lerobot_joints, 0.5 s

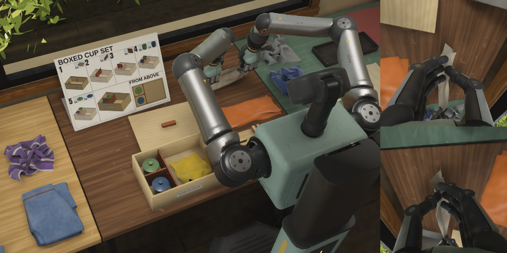R joints 109 25 -115 83 -67 9 -34, 659 -162 97, 22 2 -98, -98 -5 -22, 0, tips 0 -13 146, 23 -3 145, 0 4 148, -23 -3 146. L joints 110 6 -117 76 -66 13 -16, 650 26 99, 22 0 -97, 97 5 22, 0, tips 0 11 144, 23 0 145, 0 -6 148, -23 0 145. Torso joints 612. Base. Camera -566 753 1554, 55 -30 -78, -42 -91 5
{"right_j1.pos": 108.8, "right_j2.pos": 25.0, "right_j3.pos": -115.4, "right_j4.pos": 83.0, "right_j5.pos": -67.2, "right_j6.pos": 8.6, "right_j7.pos": -34.3, "right_grip.pos": 0, "right_thumb_x.pos": 0.0, "right_thumb_y.pos": -13.3, "right_thumb_z.pos": 145.5, "right_index_x.pos": 23.0, "right_index_y.pos": -2.5, "right_index_z.pos": 145.2, "right_middle_x.pos": 0.0, "right_middle_y.pos": 4.0, "right_middle_z.pos": 147.9, "right_ring_x.pos": -23.0, "right_ring_y.pos": -2.5, "right_ring_z.pos": 145.6, "left_j1.pos": 109.7, "left_j2.pos": 5.8, "left_j3.pos": -117.2, "left_j4.pos": 75.6, "left_j5.pos": -65.8, "left_j6.pos": 12.7, "left_j7.pos": -16.3, "left_grip.pos": 0, "left_thumb_x.pos": 0.0, "left_thumb_y.pos": 11.3, "left_thumb_z.pos": 144.2, "left_index_x.pos": 23.0, "left_index_y.pos": -0.2, "left_index_z.pos": 145.2, "left_middle_x.pos": 0.0, "left_middle_y.pos": -5.6, "left_middle_z.pos": 148.0, "left_ring_x.pos": -23.0, "left_ring_y.pos": -0.1, "left_ring_z.pos": 144.9, "t1.pos": 612.0, "forward.pos": 0.0, "left.pos": 0.0, "turn_left.pos": 0.0}

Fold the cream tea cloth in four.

{"right_j1.pos": 107.8, "right_j2.pos": 28.8, "right_j3.pos": -115.2, "right_j4.pos": 92.1, "right_j5.pos": -64.8, "right_j6.pos": 0.8, "right_j7.pos": -29.7, "right_grip.pos": 0, "right_thumb_x.pos": 0.0, "right_thumb_y.pos": -3.6, "right_thumb_z.pos": 142.1, "right_index_x.pos": 23.0, "right_index_y.pos": -3.2, "right_index_z.pos": 144.9, "right_middle_x.pos": 0.0, "right_middle_y.pos": -3.5, "right_middle_z.pos": 145.0, "right_ring_x.pos": -23.0, "right_ring_y.pos": -3.3, "right_ring_z.pos": 145.3, "left_j1.pos": 109.0, "left_j2.pos": 8.5, "left_j3.pos": -116.6, "left_j4.pos": 84.5, "left_j5.pos": -64.4, "left_j6.pos": 5.0, "left_j7.pos": -10.7, "left_grip.pos": 0, "left_thumb_x.pos": 0.0, "left_thumb_y.pos": 5.3, "left_thumb_z.pos": 141.8, "left_index_x.pos": 23.0, "left_index_y.pos": 0.2, "left_index_z.pos": 145.0, "left_middle_x.pos": 0.0, "left_middle_y.pos": 2.5, "left_middle_z.pos": 144.6, "left_ring_x.pos": -23.0, "left_ring_y.pos": 0.6, "left_ring_z.pos": 144.6, "t1.pos": 612.0, "forward.pos": -0.1, "left.pos": -0.1, "turn_left.pos": 0.0}
